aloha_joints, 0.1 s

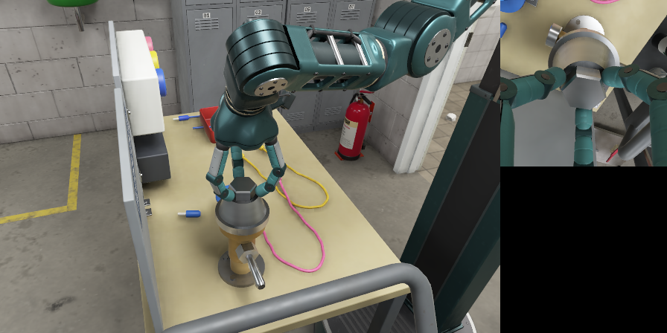R joints -11 50 52 -41 -112 -83, 609 36 210, 0 0 -100, 15 99 0, 41, tips 0 -29 153, 25 14 153, -25 15 152. Torso joints 817. Camera 781 454 583, -32 -73 -60, -92 39 3
[-0.193, 0.879, 0.901, -0.707, -1.947, -1.442, 0.28, 0.000, -0.029, 0.153, 0.025, 0.014, 0.153, -0.025, 0.015, 0.152, 0.817]

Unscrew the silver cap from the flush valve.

[-0.191, 0.893, 0.873, -0.699, -1.959, -1.410, 0.14, 0.000, -0.015, 0.147, 0.007, 0.004, 0.145, -0.008, 0.004, 0.145, 0.817]
